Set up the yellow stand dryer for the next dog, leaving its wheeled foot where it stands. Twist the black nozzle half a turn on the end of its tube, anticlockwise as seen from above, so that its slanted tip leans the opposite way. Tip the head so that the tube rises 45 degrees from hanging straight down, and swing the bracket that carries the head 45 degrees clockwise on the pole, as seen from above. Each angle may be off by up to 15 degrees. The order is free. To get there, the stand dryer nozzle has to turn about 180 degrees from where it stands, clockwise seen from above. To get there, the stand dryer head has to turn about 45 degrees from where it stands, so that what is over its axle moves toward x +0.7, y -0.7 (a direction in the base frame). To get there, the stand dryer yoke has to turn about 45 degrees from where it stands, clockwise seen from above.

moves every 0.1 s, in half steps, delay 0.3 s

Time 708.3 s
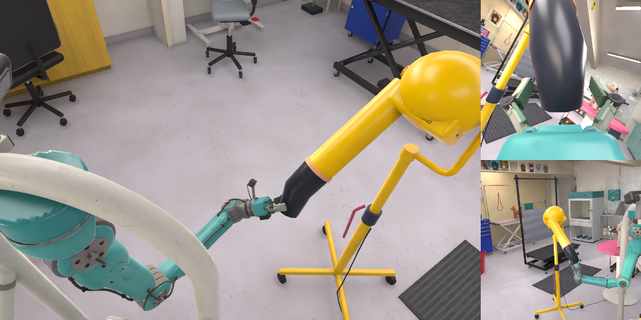C547 R553730413583446489456448426096

hold
hold
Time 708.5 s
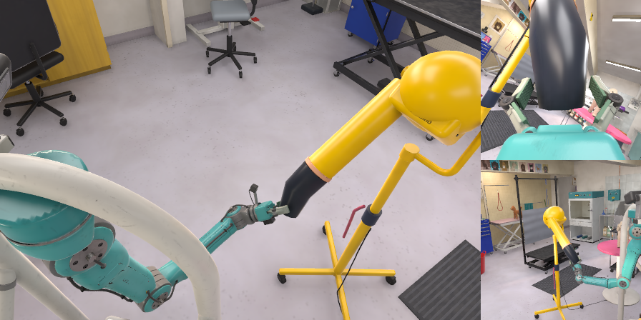C547 R554731412582443492456447427096

hold
R501498496
hold
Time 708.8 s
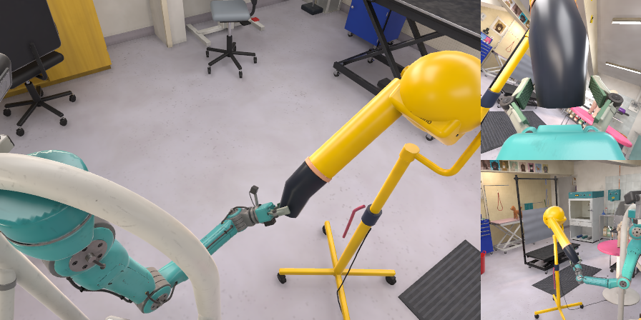C547 R554731412582443492456447427096

hold
hold
R499498498499500498460
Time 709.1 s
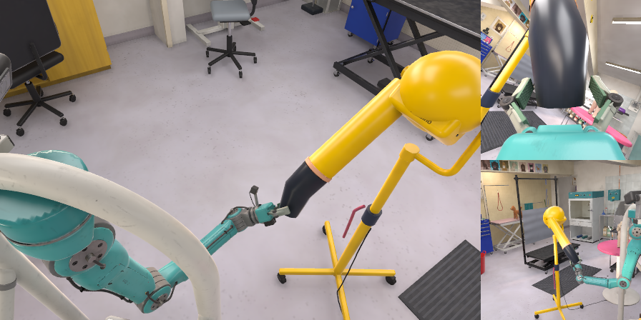C547 R554731412582443492456447427096

R499498498499500498460
R499498498500500500460
hold
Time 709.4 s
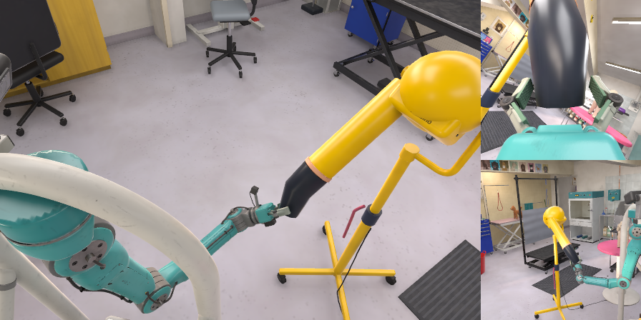C547 R554731412582443492456447427096

R499498498500500500460
R499496498502500499490
